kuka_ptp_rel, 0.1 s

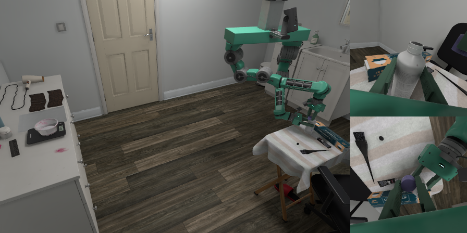R joints -44 34 55 6 141 117 -93, 451 204 810, 0 0 -100, -99 -14 0, 30. L joints -28 -52 78 44 63 93 82, 432 272 742, 63 77 -9, 78 -63 0, 51. Torso joints 254. Base. Camera 1577 -1003 1704, -82 16 -55, 19 98 0

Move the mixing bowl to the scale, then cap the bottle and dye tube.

R: PTP_REL {A1 -0.70, A2 2.85, A3 -2.16, A4 -1.34, A5 0.66, A6 -0.94, A7 -7.85}
R: GRIP(0.0)
L: GRIP(44.8)
